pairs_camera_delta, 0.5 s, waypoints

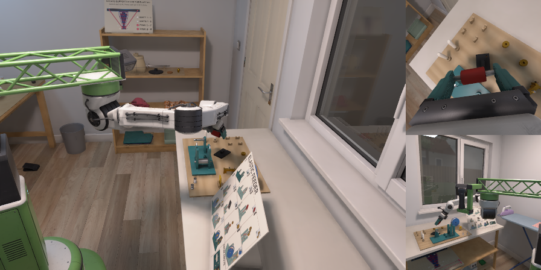R 73 -12 1515, 22 50 84, 82 36 -44, 87. Base. Camera 1659, 3 -88 -47

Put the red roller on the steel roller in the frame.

position x=-61 y=+7 z=-117 rotation rx=+8.9 ry=-24.9 rz=-20.0 grip=-8 | base forward=+0 left=+0 turn_left=+0.0
